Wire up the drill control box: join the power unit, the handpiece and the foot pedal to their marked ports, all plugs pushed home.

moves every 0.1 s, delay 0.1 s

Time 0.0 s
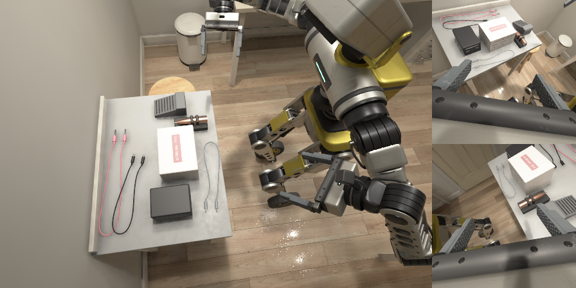C565 R509660408496562421401510512110e556666491 L552643296435561544555498584110e631665256

hold
R500502500 L500502500
R500508500e500508500 L500508500e500508500
R500516500e500517500 L500516500e500516500
R500523500e501521500 L500522500e501522501
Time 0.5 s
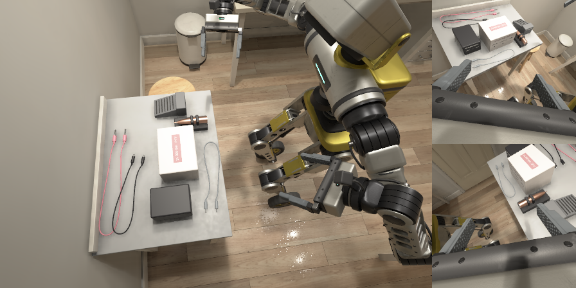C565 R509664408496562421401510512110e556670491 L552647296435561544555498584110e631669256

R500525500e503522500 L500525500e502524503
R500522500e502520500 L500523500e501522502
R500519500e500519500 L500520500e500519500
R500518500e499519500 L500518500e499518499
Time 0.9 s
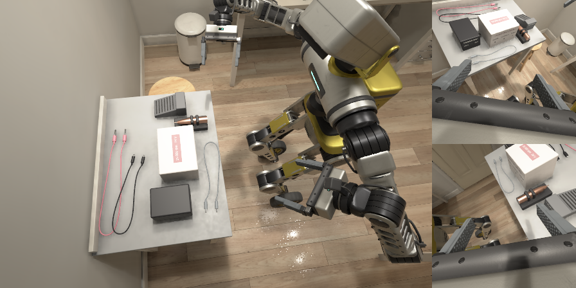C565 R509674408496561421401510512110e557679491 L552657296435561544555498584110e632679257

R500519500e499519500 L500518500e499519499
R500520500e500520500 L500519500e500519500
R500519500e500519500 L500519500e500519500
R500516500e499518500 L500516500e499517498
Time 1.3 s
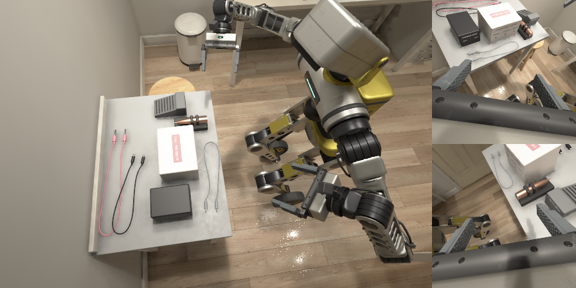C565 R509682408496562421401510512110e557687491 L552666296435561544555498584110e632687257

R500510500e496514500 L500511500e497512496
hold
L500500500
hold
